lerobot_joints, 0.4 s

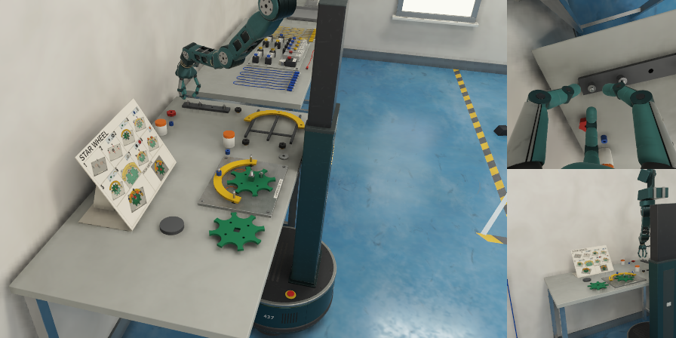R joints 32 37 49 -11 -47 -163, 548 -306 65, 0 0 -100, -72 69 0, 41, tips 0 -29 153, 25 14 153, -25 14 153. Torso joints 820. Base. Camera -228 1664 1053, 18 -81 -56, -97 -23 2
{"j1.pos": 31.6, "j2.pos": 36.7, "j3.pos": 48.9, "j4.pos": -10.9, "j5.pos": -46.9, "j6.pos": -163.1, "grip.pos": 28, "thumb_x.pos": 0.0, "thumb_y.pos": -28.7, "thumb_z.pos": 153.0, "index_x.pos": 24.9, "index_y.pos": 14.4, "index_z.pos": 152.9, "middle_x.pos": -24.9, "middle_y.pos": 14.4, "middle_z.pos": 152.6, "t1.pos": 819.8, "forward.pos": 0.0, "left.pos": 0.0, "turn_left.pos": 0.0}

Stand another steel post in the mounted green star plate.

{"j1.pos": 31.6, "j2.pos": 38.9, "j3.pos": 37.4, "j4.pos": -13.2, "j5.pos": -37.5, "j6.pos": -160.0, "grip.pos": 15, "thumb_x.pos": 0.0, "thumb_y.pos": -18.2, "thumb_z.pos": 153.0, "index_x.pos": 16.5, "index_y.pos": 9.4, "index_z.pos": 152.9, "middle_x.pos": -16.5, "middle_y.pos": 9.4, "middle_z.pos": 152.7, "t1.pos": 819.8, "forward.pos": 0.0, "left.pos": 0.0, "turn_left.pos": 0.0}
